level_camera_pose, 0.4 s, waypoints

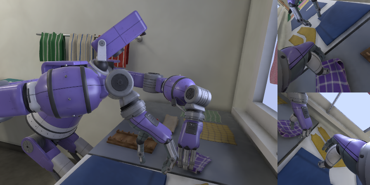R 58 273 421, 0 100 0, 96 0 -28, 45, tips 15 17 124, 21 77 125, 4 77 125, -13 78 121. L 177 344 555, 8 98 19, 37 -21 91, 41, tips 15 -19 124, 21 -75 125, 4 -74 125, -12 -75 122. Base. Camera 1157, 1 21 98, 100 -6 0
R514568355500600500596500472045t500500500i500500500m500500500r500500500 L544586389508598519537479591041t500500500i500500500m500500500r500500500 B500500500

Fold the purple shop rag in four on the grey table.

L543574386502600507528493596041t500500499m500499500r500499499
